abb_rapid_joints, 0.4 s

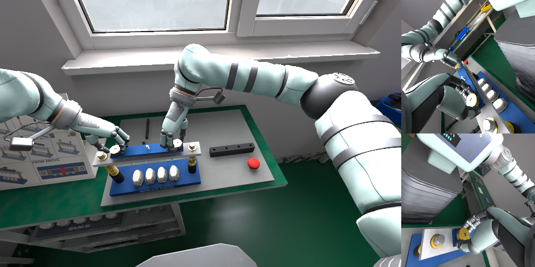R joints 92 39 -68 90 152 -94 -40, 422 3 202, 0 0 -100, -71 71 -1, 23, tips 13 20 105, 20 56 106, 5 56 106. L joints 76 78 -61 116 136 -70 -20, 425 169 202, 0 0 -100, -3 100 0, 25, tips 13 -20 105, 21 -57 106, 5 -58 105. Torso joints 230. Base. Head -9 41. Camera 151 -12 550, 64 -12 -76, -16 -99 2
T_ROB_R: MoveAbsJ [91.8,39.5,-68.4,90.0,152.2,-93.8,-40.0], vmax, fine, tool0;
T_ROB_R: g_MoveTo 23.0;
T_ROB_R: Set_thumb [12.6,20.4,104.6];
T_ROB_R: Set_index [19.7,55.9,105.6];
T_ROB_R: Set_middle [5.4,56.1,105.6];
T_ROB_L: MoveAbsJ [76.1,78.2,-60.6,116.2,136.3,-69.7,-19.6], vmax, fine, tool0;
T_ROB_L: g_MoveTo 24.5;
T_ROB_L: Set_thumb [12.8,-20.4,104.6];
T_ROB_L: Set_index [20.5,-57.2,105.6];
T_ROB_L: Set_middle [5.4,-57.9,105.1];
Set_torso [229.6];
Set_base [0.0,0.0,0.0];
Set_head [-9.2,41.0];

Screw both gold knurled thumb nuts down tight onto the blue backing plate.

T_ROB_R: MoveAbsJ [93.5,50.7,-73.3,107.4,127.1,-63.2,-8.5], vmax, fine, tool0;
T_ROB_R: g_MoveTo 2.2;
T_ROB_R: Set_thumb [15.5,48.8,93.6];
T_ROB_R: Set_index [17.7,43.0,100.1];
T_ROB_R: Set_middle [4.4,43.4,99.1];
T_ROB_L: MoveAbsJ [76.1,78.3,-60.5,116.3,136.3,-69.7,-19.6], vmax, fine, tool0;
T_ROB_L: g_MoveTo 4.8;
T_ROB_L: Set_thumb [13.7,-35.0,100.8];
T_ROB_L: Set_index [19.5,-48.8,103.8];
T_ROB_L: Set_middle [5.4,-50.9,102.6];
Set_base [0.1,0.0,0.0];
